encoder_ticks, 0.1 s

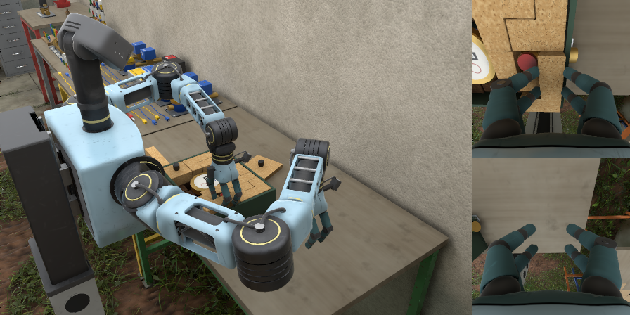R joints 119 78 -115 119 -83 90 -50, 402 -329 958, 0 0 -100, -1 -100 0, 44, tips 19 -31 131, 19 30 131, -19 30 131, -19 -31 131. L joints 96 11 -99 107 -86 81 5, 348 -40 903, -1 0 -100, 0 -100 0, 31, tips 19 24 130, 19 -23 131, -19 -23 131, -19 23 131. Torso joints 658. Base. Camera -143 -898 1660, 45 72 -53, 84 -55 -3
3407,2938,735,3401,1099,3075,1478,44,19,-31,131,19,30,131,-19,30,131,-19,-31,131,3143,2178,921,3261,1072,2968,2101,31,19,24,130,19,-23,131,-19,-23,131,-19,23,131,658,0,0,2048

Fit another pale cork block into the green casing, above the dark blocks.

3407,2938,735,3401,1099,3075,1478,45,19,-31,131,19,30,131,-19,30,131,-19,-30,131,3137,2179,916,3261,1066,2961,2100,15,19,8,125,19,5,119,-19,5,119,-19,-5,119,658,0,0,2048
